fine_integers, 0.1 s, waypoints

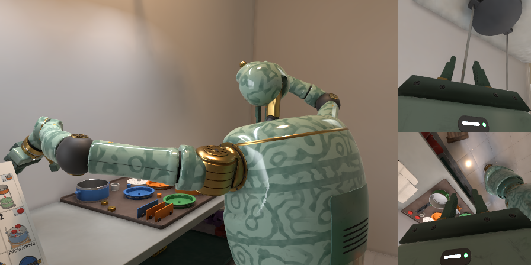R 464 -354 308, -1 0 -100, -100 -1 1, 36. L 685 579 172, 53 47 -71, -65 76 1, 40. Base. Camera -480 768 462, 77 -63 -14, -63 -77 1
46377,-35448,30778,22230,-22111,-47,3577,68457,57902,17168,-8205,22406,3585,3997,0,0,0

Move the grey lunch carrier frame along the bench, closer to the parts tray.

46404,-35406,30709,22229,-22109,-48,3577,68446,57916,17172,-8209,22401,3585,0,31,27,-5
